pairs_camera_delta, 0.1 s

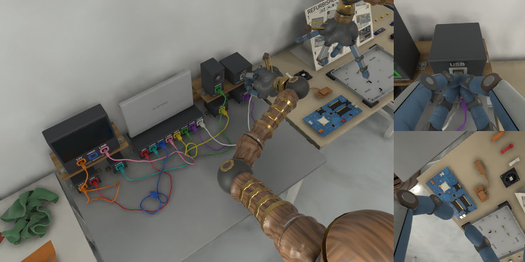R 498 -269 1285, 5 61 79, 72 -57 39, 32, tips 0 -25 163, 143 0 160, 0 26 163, -146 0 157. L 221 -219 1431, -46 -24 85, 38 -92 -5, 7, tips 0 13 180, 13 0 179, 1 -14 180, -13 1 179. Base. Camera 1184, -5 -60 -80

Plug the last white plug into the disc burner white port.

R: position x=-1 y=+0 z=+2 rotation rx=-0.1 ry=+0.1 rz=+0.0 grip=-1 thumb thumb_x=+0 thumb_y=+0 thumb_z=+0 index index_x=+3 index_y=+0 index_z=-3 middle middle_x=+0 middle_y=+0 middle_z=+0 ring ring_x=+0 ring_y=+0 ring_z=+1 | L: position x=-11 y=-11 z=+7 rotation rx=+1.0 ry=-0.4 rz=+0.3 grip=-7 thumb thumb_x=+0 thumb_y=-1 thumb_z=+0 index index_x=+0 index_y=+0 index_z=+0 middle middle_x=-1 middle_y=+19 middle_z=-10 ring ring_x=+13 ring_y=-9 ring_z=-7
